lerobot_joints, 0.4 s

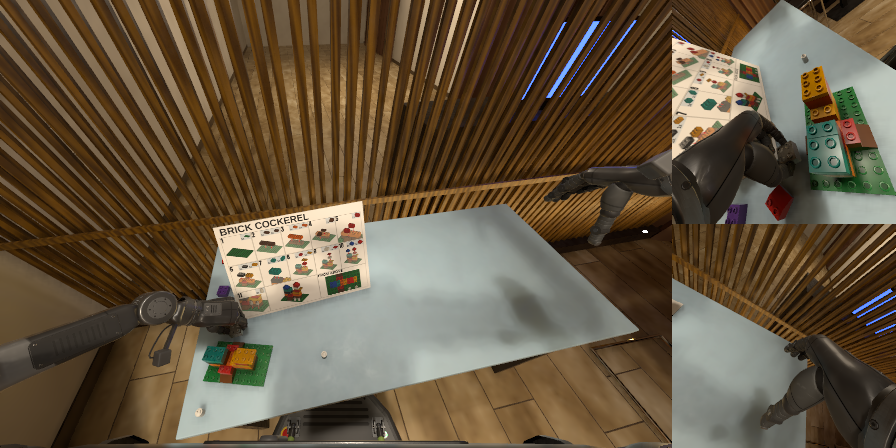R joints 32 104 -23 111 -87 58 -162, 394 -469 394, 0 0 -100, 100 0 0, 96, tips 15 -12 123, 21 106 124, 4 106 125, -13 107 122, -28 104 102. L joints 22 73 -62 107 99 -33 -62, 296 289 37, 0 0 -100, -33 95 0, 13, tips 13 -28 124, 15 -68 125, 6 -43 71, -10 -40 63, -21 -40 57. Torso joints 334. Base. Head 0 46. Camera 78 0 706, 69 0 -73, 0 -100 0
{"right_j1.pos": 31.7, "right_j2.pos": 103.7, "right_j3.pos": -22.9, "right_j4.pos": 110.8, "right_j5.pos": -86.6, "right_j6.pos": 58.3, "right_j7.pos": -162.3, "right_grip.pos": 100, "right_thumb_x.pos": 15.0, "right_thumb_y.pos": -12.0, "right_thumb_z.pos": 123.1, "right_index_x.pos": 21.1, "right_index_y.pos": 105.6, "right_index_z.pos": 124.2, "right_middle_x.pos": 4.0, "right_middle_y.pos": 106.3, "right_middle_z.pos": 125.3, "right_ring_x.pos": -12.5, "right_ring_y.pos": 106.7, "right_ring_z.pos": 121.6, "right_little_x.pos": -28.1, "right_little_y.pos": 104.4, "right_little_z.pos": 102.2, "left_j1.pos": 22.4, "left_j2.pos": 73.4, "left_j3.pos": -62.1, "left_j4.pos": 106.5, "left_j5.pos": 98.6, "left_j6.pos": -33.1, "left_j7.pos": -62.1, "left_grip.pos": 13, "left_thumb_x.pos": 13.2, "left_thumb_y.pos": -28.3, "left_thumb_z.pos": 123.7, "left_index_x.pos": 15.2, "left_index_y.pos": -68.3, "left_index_z.pos": 125.0, "left_middle_x.pos": 6.3, "left_middle_y.pos": -43.5, "left_middle_z.pos": 70.8, "left_ring_x.pos": -9.6, "left_ring_y.pos": -40.0, "left_ring_z.pos": 62.9, "left_little_x.pos": -20.9, "left_little_y.pos": -39.6, "left_little_z.pos": 56.5, "t1.pos": 334.5, "forward.pos": 0.0, "left.pos": 0.0, "turn_left.pos": 0.0, "pan.pos": 0.0, "tilt.pos": 45.9}

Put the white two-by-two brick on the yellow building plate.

{"right_j1.pos": 31.7, "right_j2.pos": 103.7, "right_j3.pos": -22.9, "right_j4.pos": 110.8, "right_j5.pos": -86.6, "right_j6.pos": 58.2, "right_j7.pos": -162.3, "right_grip.pos": 100, "right_thumb_x.pos": 14.9, "right_thumb_y.pos": -12.0, "right_thumb_z.pos": 123.1, "right_index_x.pos": 21.1, "right_index_y.pos": 105.6, "right_index_z.pos": 124.3, "right_middle_x.pos": 3.9, "right_middle_y.pos": 106.3, "right_middle_z.pos": 125.3, "right_ring_x.pos": -12.6, "right_ring_y.pos": 106.7, "right_ring_z.pos": 121.6, "right_little_x.pos": -28.2, "right_little_y.pos": 104.3, "right_little_z.pos": 102.2, "left_j1.pos": 22.8, "left_j2.pos": 84.6, "left_j3.pos": -58.4, "left_j4.pos": 121.2, "left_j5.pos": 104.7, "left_j6.pos": -33.9, "left_j7.pos": -66.2, "left_grip.pos": 0, "left_thumb_x.pos": 18.3, "left_thumb_y.pos": -53.0, "left_thumb_z.pos": 115.5, "left_index_x.pos": 19.2, "left_index_y.pos": -43.9, "left_index_z.pos": 116.4, "left_middle_x.pos": 6.4, "left_middle_y.pos": -43.5, "left_middle_z.pos": 65.6, "left_ring_x.pos": -9.6, "left_ring_y.pos": -39.9, "left_ring_z.pos": 58.1, "left_little_x.pos": -21.0, "left_little_y.pos": -40.2, "left_little_z.pos": 53.3, "t1.pos": 334.5, "forward.pos": 0.1, "left.pos": 0.0, "turn_left.pos": 0.0, "pan.pos": -0.1, "tilt.pos": 45.9}
